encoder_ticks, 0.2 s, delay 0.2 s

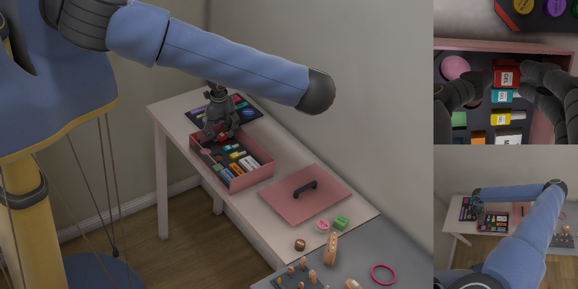R joints 66 39 -101 114 -66 -36 166, 589 -136 61, 16 4 -99, 98 -12 15, 29, tips 0 -25 177, 15 27 178, -15 26 178. Torso joints 928. Camera -454 -1245 1325, 51 56 -65, 76 -65 4
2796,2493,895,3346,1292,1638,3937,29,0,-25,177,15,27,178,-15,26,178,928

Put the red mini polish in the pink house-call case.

2785,2493,893,3337,1306,1630,3924,15,0,-14,173,15,19,176,-15,18,176,928
